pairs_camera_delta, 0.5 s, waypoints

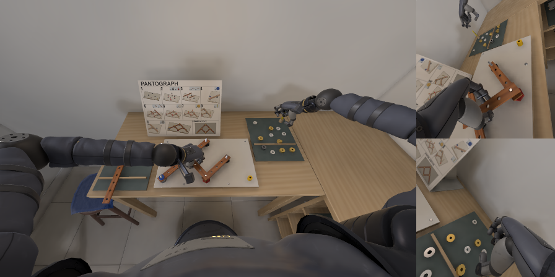R 366 -90 695, 0 61 80, -39 -73 56, 26, tips 16 18 107, 16 75 107, 6 44 74, -10 40 66, -21 39 59. L -57 114 621, -6 56 83, -74 53 -41, 20, tips 14 -29 124, 23 -64 125, 6 -64 125, -10 -43 56, -22 -42 51. Base. Head -9 53. Camera 640, 0 -61 -80

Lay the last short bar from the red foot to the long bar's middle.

R: position x=+0 y=+0 z=+0 grip=-1 thumb thumb_x=+0 thumb_y=+0 thumb_z=+0 index index_x=+0 index_y=+0 index_z=+0 middle middle_x=+0 middle_y=+0 middle_z=+0 ring ring_x=+0 ring_y=+0 ring_z=+0 little little_x=-1 little_y=+0 little_z=+0 | L: position x=+0 y=+3 z=+3 rotation rx=+0.3 ry=-1.2 rz=-2.3 grip=-15 thumb thumb_x=+2 thumb_y=-23 thumb_z=-8 index index_x=-1 index_y=+11 index_z=-4 middle middle_x=+0 middle_y=+12 middle_z=-5 ring ring_x=+0 ring_y=+1 ring_z=+0 little little_x=+0 little_y=+0 little_z=+0 | base forward=+0 left=+0 turn_left=+0.0
